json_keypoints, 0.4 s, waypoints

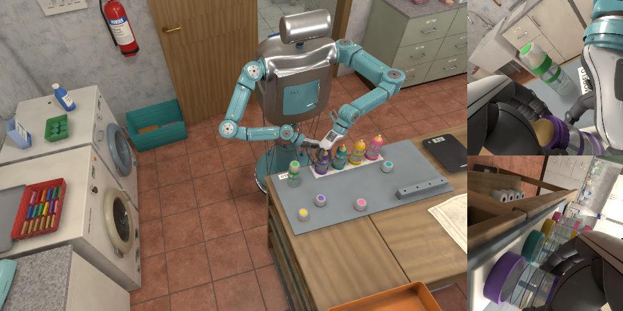R 486 -34 935, 87 14 -47, -17 99 -2, 45, tips 15 16 124, 20 76 126, 5 76 125. L 489 -35 991, -1 0 -100, -45 89 0, 39, tips 15 -19 124, 21 -74 125, 4 -73 125. Base. Camera 1248 -567 2063, -64 9 -76, 25 96 -9
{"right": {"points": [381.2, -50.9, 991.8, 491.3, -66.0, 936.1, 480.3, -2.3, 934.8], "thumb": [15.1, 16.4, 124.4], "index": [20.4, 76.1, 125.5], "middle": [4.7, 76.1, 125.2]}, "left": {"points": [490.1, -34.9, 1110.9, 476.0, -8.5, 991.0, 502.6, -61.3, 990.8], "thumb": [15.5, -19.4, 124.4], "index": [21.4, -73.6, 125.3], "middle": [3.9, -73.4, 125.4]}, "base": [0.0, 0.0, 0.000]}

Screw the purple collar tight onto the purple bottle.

{"right": {"points": [380.8, -51.4, 992.2, 489.7, -59.6, 936.5, 481.1, -9.7, 935.3], "thumb": [15.4, 38.4, 120.3], "index": [20.0, 62.2, 122.8], "middle": [4.2, 68.7, 123.8]}, "left": {"points": [490.1, -35.5, 1110.8, 495.4, -13.6, 990.9, 483.7, -56.2, 990.7], "thumb": [16.6, -40.9, 119.3], "index": [20.8, -59.0, 122.3], "middle": [4.3, -65.8, 123.5]}, "base": [0.1, 0.0, 0.000]}
